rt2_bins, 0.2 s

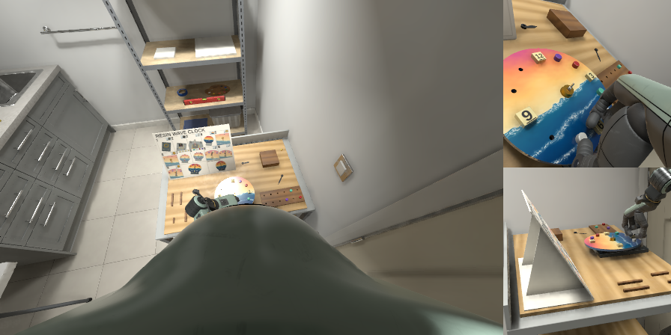R 410 107 68, 0 0 -100, 42 -91 0, 11, tips 22 35 128, 24 75 131, 8 54 76, -13 51 67. Base. Camera 99 -2 968, 53 -2 -85, -4 -100 0

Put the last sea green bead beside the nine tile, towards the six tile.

0 136 101 134 128 128 126 234 128 129 128 128 128 128 128 127 135 128 127 132 128 128 128
